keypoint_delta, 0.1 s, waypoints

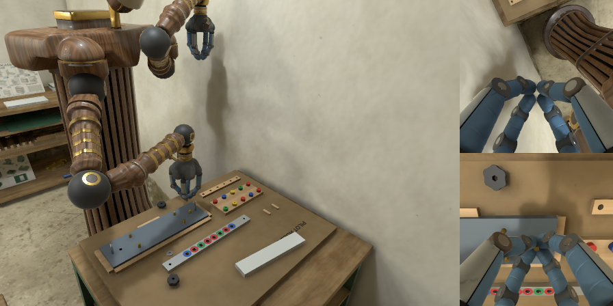R -152 751 1037, 1 100 1, 100 -1 -2, 4, tips 0 -12 178, 12 0 179, 0 12 178, -12 0 179. L -129 245 1450, 0 100 0, -38 0 -92, 10, tips 0 14 179, 14 0 178, 0 -15 179, -14 1 178. Base. Camera 867, 2 46 89, 100 -4 0

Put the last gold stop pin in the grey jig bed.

R469501461500499498491500498t500509495i484500490m500487493r516500491 L500500500502500505499500497i500500500m500500500r500500500 B500500500
